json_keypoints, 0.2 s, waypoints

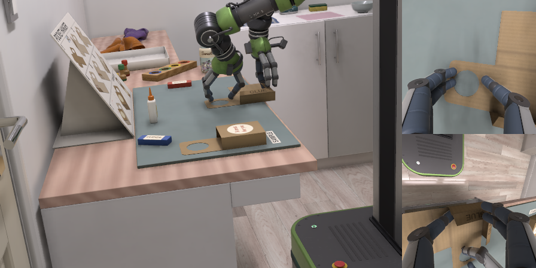R 322 18 43, -5 43 -90, -12 90 43, 46, tips 0 -32 146, 12 30 147, -12 32 147. L 466 26 32, 17 -42 -89, -99 -8 -15, 45, tips 0 32 146, 12 -30 146, -12 -31 147. Base. Camera 683 1694 489, -8 -94 -32, -99 12 -10
{"right": {"points": [328.2, -33.6, 151.8, 326.1, -12.0, 29.2, 318.1, 47.2, 57.6], "thumb": [0.0, -32.2, 145.8], "index": [11.5, 30.0, 146.7], "middle": [-11.5, 32.1, 146.5]}, "left": {"points": [445.7, 76.3, 138.9, 434.0, 23.8, 26.8, 498.1, 29.2, 36.5], "thumb": [0.0, 31.6, 145.9], "index": [11.5, -30.2, 146.3], "middle": [-11.5, -30.9, 146.9]}, "base": [0.0, 0.0, 0.000]}

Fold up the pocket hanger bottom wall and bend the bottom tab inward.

{"right": {"points": [324.9, -18.2, 150.7, 324.6, -13.1, 26.5, 321.0, 48.5, 45.9], "thumb": [0.0, -31.4, 145.8], "index": [11.5, 30.9, 147.2], "middle": [-11.5, 30.4, 146.0]}, "left": {"points": [443.1, 76.5, 134.4, 431.5, 24.4, 21.7, 498.3, 30.1, 32.6], "thumb": [0.0, 34.8, 147.2], "index": [11.5, -30.3, 146.2], "middle": [-11.5, -30.9, 146.4]}, "base": [-0.3, 0.3, 0.000]}
